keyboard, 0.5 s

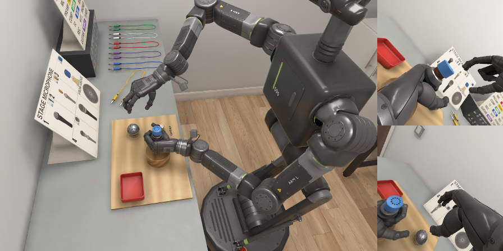R -155 735 741, -33 94 -11, -79 -33 -52, 64, tips 15 7 124, 24 86 126, 6 86 125, -10 40 66, -22 40 59. L -122 821 709, -65 -6 76, 76 0 65, 8, tips 15 -16 124, 17 -40 87, 5 -38 71, -10 -34 65, -20 -32 64. Base. Camera 951, 4 74 67, 100 -5 0

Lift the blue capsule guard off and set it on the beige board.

R> d64 f10 s67 i5 l17 little 1 -1 1
